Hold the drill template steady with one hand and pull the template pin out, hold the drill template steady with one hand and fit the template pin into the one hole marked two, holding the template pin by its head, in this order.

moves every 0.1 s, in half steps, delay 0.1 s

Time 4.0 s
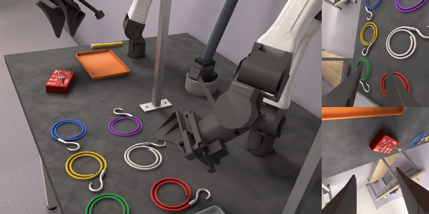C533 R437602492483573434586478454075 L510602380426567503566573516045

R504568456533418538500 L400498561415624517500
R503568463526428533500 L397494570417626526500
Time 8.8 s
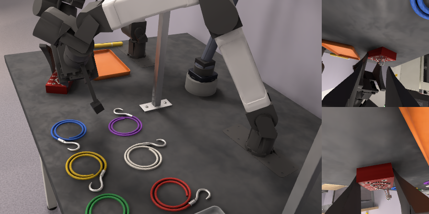C533 R439625473497581441599509506060 L456608443467563570410500457045

R521494472495470496500
R527494463493460495500
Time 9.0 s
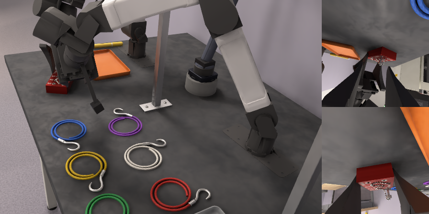C533 R439625472498581441599509509060 L456608443467563570410500457045

R530494456493452495500
R532494450493446495500
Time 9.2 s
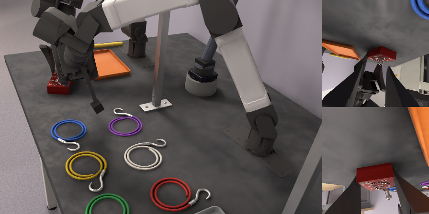C533 R440625471502581441598508515060 L456608443467563570410500457045

R529494447493444495500
R528492444493444497500
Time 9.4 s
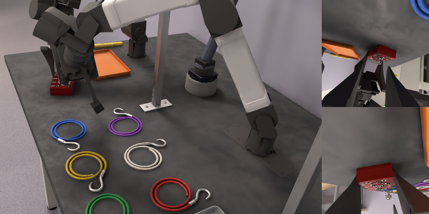C533 R441625469508581442597508525060 L456608443467563570410500457045

R525492445491448496500
R525496456493456495500
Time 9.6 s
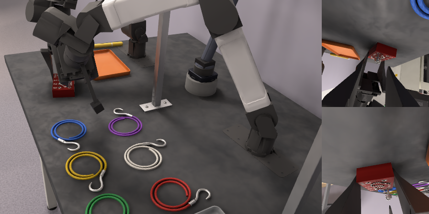C533 R441625466513581444594508534060 L456608443467563570410500457045

R525504473498466493500
R525508486501474492500
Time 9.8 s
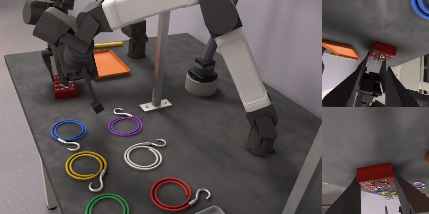C533 R442625465518582445591508541060 L456608443467563570410500457045

hold
R521508495
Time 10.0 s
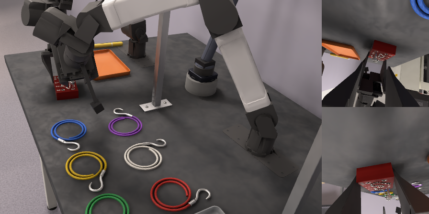C533 R442625464519582446590508543060 L456608443467563570410500457045

R521508495
hold
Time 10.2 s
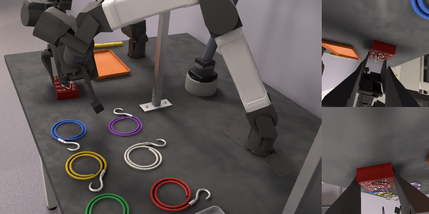C533 R442625464520582446589508544060 L456608443467563570410500457045

L493508512502504501487
L481514516499500504500
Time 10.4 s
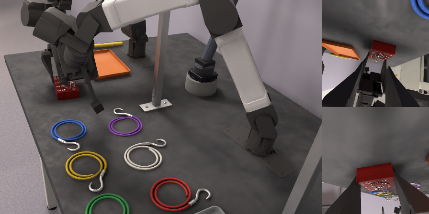C533 R442625464520582446589508544060 L456608443467563570410500457043

R521508495501492492500 L469514525499498508500
L458510538500500513500
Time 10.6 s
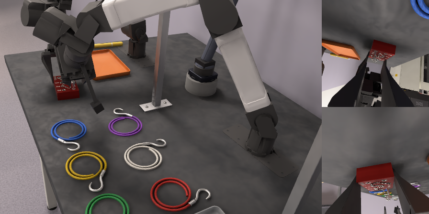C533 R442625464520582446589508545060 L456608444466563570410500457032

L454510547499500515500
L456512548499500515500
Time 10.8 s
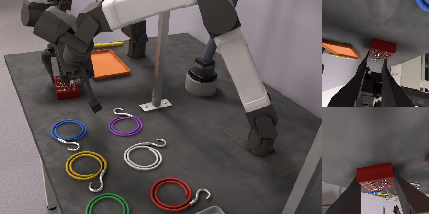C533 R442625464520582446589508545060 L454609447466562571409498458032

L461522545500500511500
L474540539500500506500
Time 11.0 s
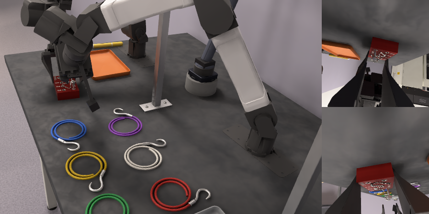C533 R442625464520582446589508545060 L453610450465561571409495459032

L484554532498498499500
L488562525
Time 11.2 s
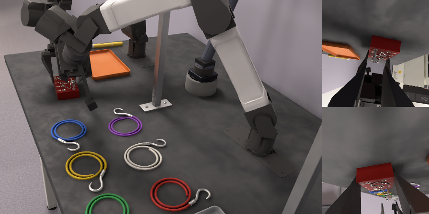C533 R442625464520582446589508545060 L452611453464560572409494460032

L495560519
L497554514
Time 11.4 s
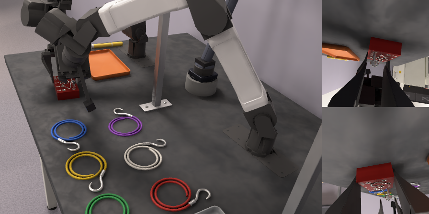C533 R442625464520582446589508545060 L451613455464560572409494460032

L501548509
hold
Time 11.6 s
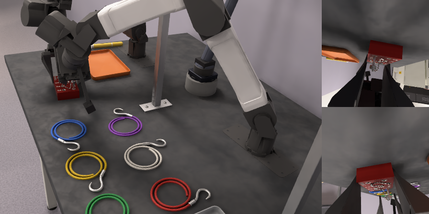C533 R442625464520582446589508545060 L451615455464560571409494460032

L501536503498498495500
hold
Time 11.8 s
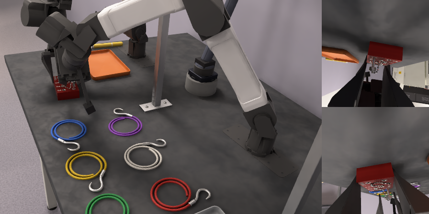C533 R442625464520582446589508545060 L450615455464560571409493460032

hold
L514514508502506494500
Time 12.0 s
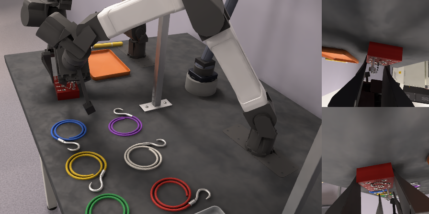C533 R442625464520582446589508545060 L450615455464560571409493460032

L522496510506510496468
L516492508505508498500
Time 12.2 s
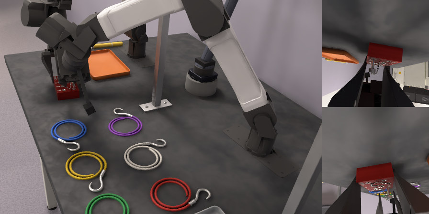C533 R442625464520582446589508545060 L451615456465560572409494460016

L505490504502504501500
L499490502
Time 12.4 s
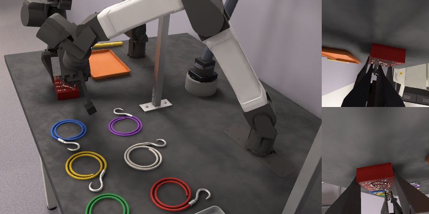C533 R442625464520582446589508545060 L451615456466560572408495461011

hold
hold
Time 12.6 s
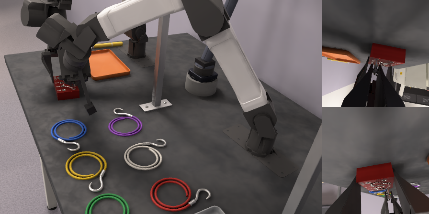C533 R442625464520582446589508545060 L451615456466560572408495461011

hold
hold
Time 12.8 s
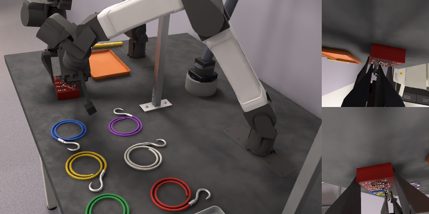C533 R442625464520582446589508545060 L451615456466560572408495461011

hold
hold
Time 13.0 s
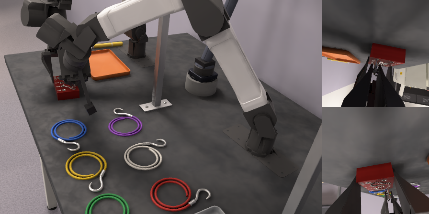C533 R442625464520582446589508545060 L451615456466560572408495461011

hold
hold
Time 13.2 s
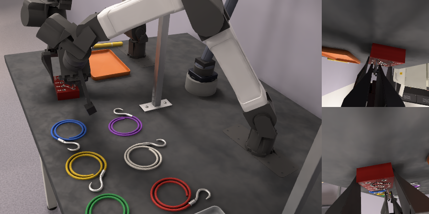C533 R442625464520582446589508545060 L451615456466560572408495461011

hold
R514520520512498496500 L484452509506504513500
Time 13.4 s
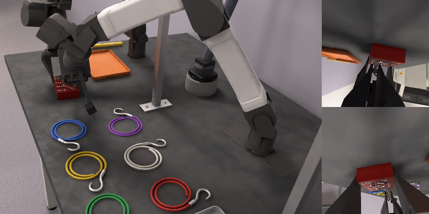C533 R442625464520582446589508545060 L451615456466560572408495461011

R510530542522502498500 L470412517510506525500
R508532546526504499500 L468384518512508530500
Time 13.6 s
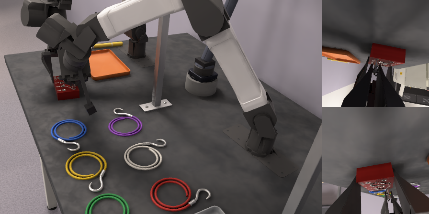C533 R442625464520582446589508545060 L451615456465560572408495460011

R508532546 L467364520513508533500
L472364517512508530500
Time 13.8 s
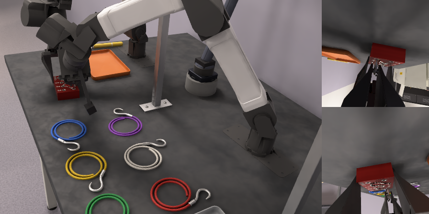C533 R442625465520582447589508545060 L451614455465560572408495460011

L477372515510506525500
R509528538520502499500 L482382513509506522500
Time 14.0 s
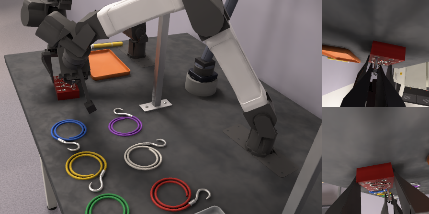C533 R442625465519582447589508544060 L451612456465559573408494461013

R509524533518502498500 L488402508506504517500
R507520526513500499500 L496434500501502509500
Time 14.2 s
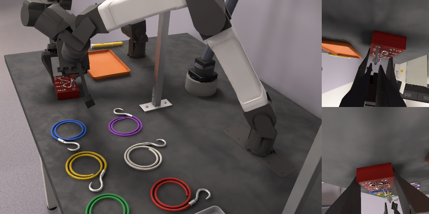C533 R442625465519582447589508544060 L449606456463557573408491461007

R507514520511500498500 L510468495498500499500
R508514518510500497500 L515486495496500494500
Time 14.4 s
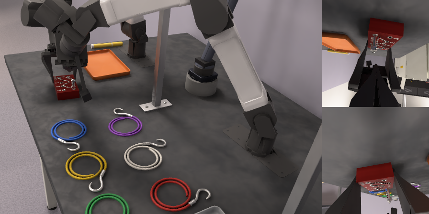C533 R441625465519582447589508544060 L449604456463557574408491461000

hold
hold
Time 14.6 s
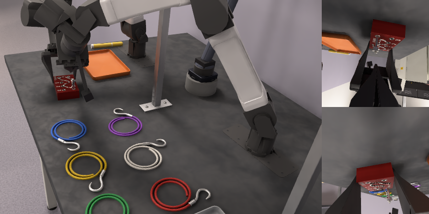C533 R442625465519582446589508544060 L451605456465558573408493461000

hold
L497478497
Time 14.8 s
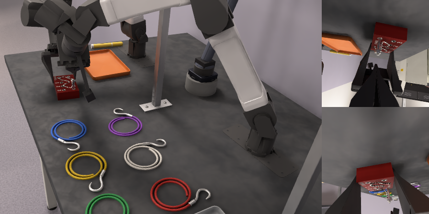C533 R442625465520582446589508544060 L451605456466559573408494461000

R500500500500500500500 L500500500500500500530
hold
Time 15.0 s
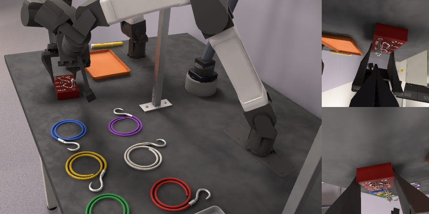C533 R442625465520582446589508544060 L451605456466559573408495461004

hold
hold
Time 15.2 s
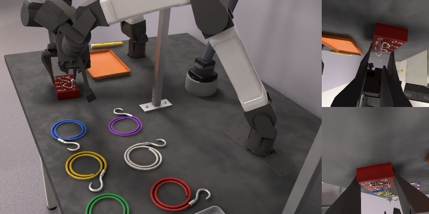C533 R441625465519582446589508544060 L451606456466559573408495461030

hold
R502504505503500499500 L497512497498498499500
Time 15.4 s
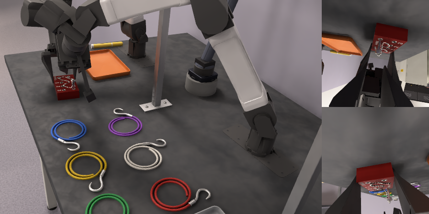C533 R441625465519582446589508544060 L451606456466559573408495461030

R505508510505500498500 L492534493496494499500
R506510513507500498500 L491552495497494497500
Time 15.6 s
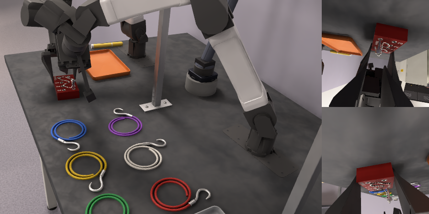C533 R441625465519582446589508544060 L451606456466559573408495461030

L494564498495494496500
L500572500
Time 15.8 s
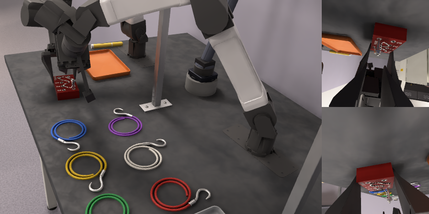C533 R442625465520582446589508544060 L451607456465559573408493461030

L504574500495494492500
L507568498
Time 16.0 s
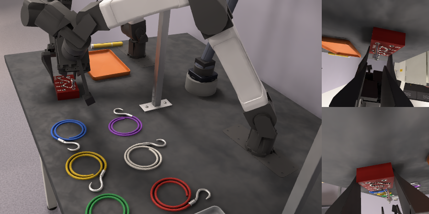C533 R442625465520582446589508544060 L451610456465559572408494460030

L506556500497496492500
L504546501
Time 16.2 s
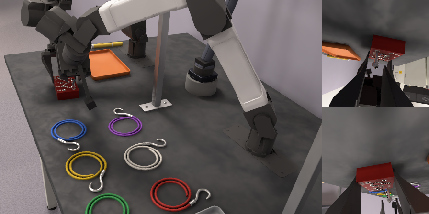C533 R442625465520582446589508544060 L451613456465560572409495460030

hold
hold
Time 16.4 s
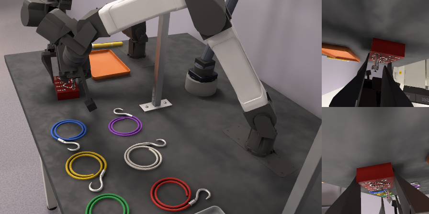C533 R442625465520582446589508544060 L451613456465560572409494460030

hold
L506532502
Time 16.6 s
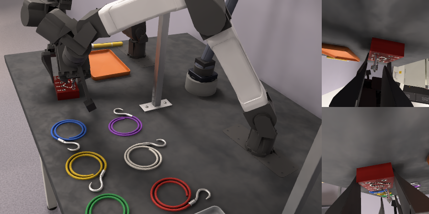C533 R442625465520582446589508544060 L451613456464560572409494460030

L511518504502500490500
L517502506506502489470
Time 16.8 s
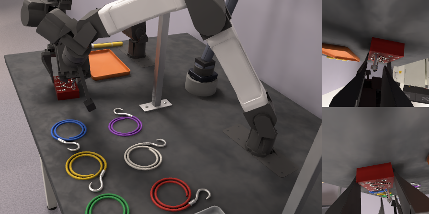C533 R442625465520582446589508544060 L451613456464560572409494460030

L509498504505502493500
L502496501501502498500
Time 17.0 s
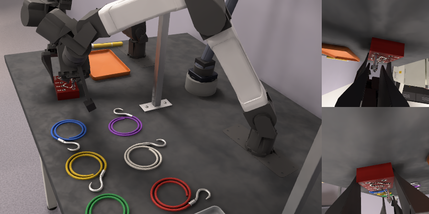C533 R442625465519582446589508544060 L451613456465560572409495460011

hold
L497496501
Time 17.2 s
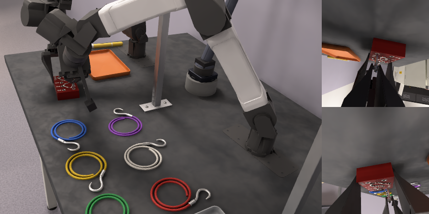C533 R442625465519582446589508544060 L451613456465560572409495460011

hold
hold
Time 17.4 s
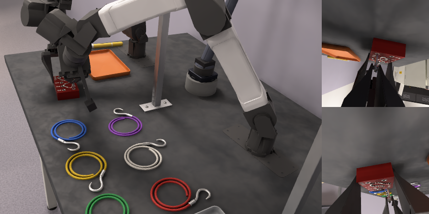C533 R442625465519582446589508544060 L451613456465560572409495460011

hold
hold
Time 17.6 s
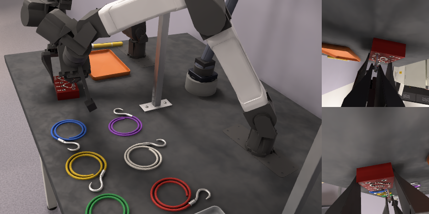C533 R442625465519582446589508544060 L451613456465560572409495460011

R506516524513502499500 L488466504503502508500
R505524532518502498500 L480438507507504515500
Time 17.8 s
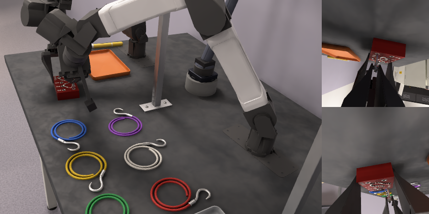C533 R442625465520582446589508544060 L451613455465560572409495460011

L479414511507504520500
R507524533 L481396512509506522500
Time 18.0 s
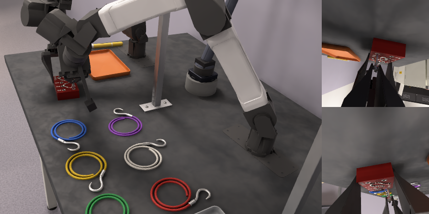C533 R441625465519582447590508544060 L451612455465560572409495460011

R507524533518502498500 L483394511
R508524531 L486400510507504520500
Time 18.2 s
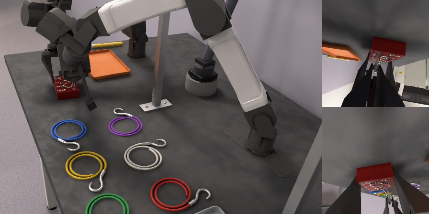C533 R441625465519582447590507544060 L451611455465560572409495460011

R506522528 L488406508506504517500
R507520526516502497500 L491416507505504515500
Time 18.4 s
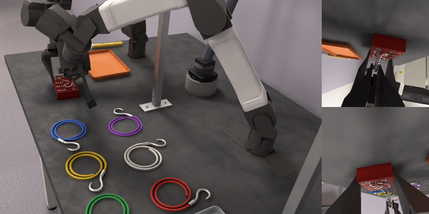C533 R441625465519582447590507544060 L451609455464559572409494460011

R507516522511502498500 L495432502503502510500
R506514517510502497500 L500452500500502504500
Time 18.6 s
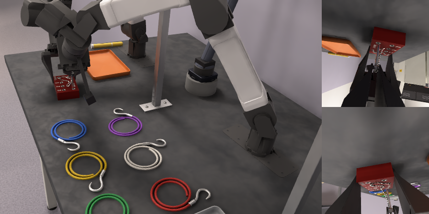C533 R441625465519582447590507544060 L450606456463558572409492460011

R506512517 L507464498500500500500
L507468498
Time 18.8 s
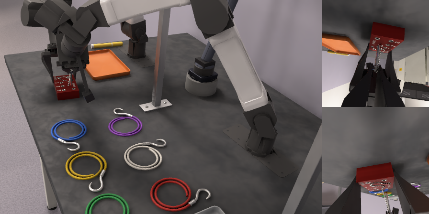C533 R441625465519582446590507544060 L451605455464559572409493460011

hold
hold
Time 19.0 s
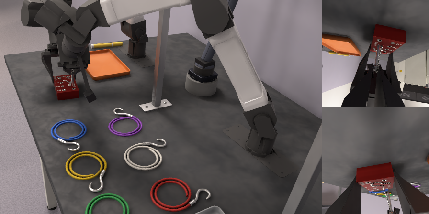C533 R441625465519582446590507544060 L451606455465560572409495460011

L491490501498498499500
L483514504497496492500
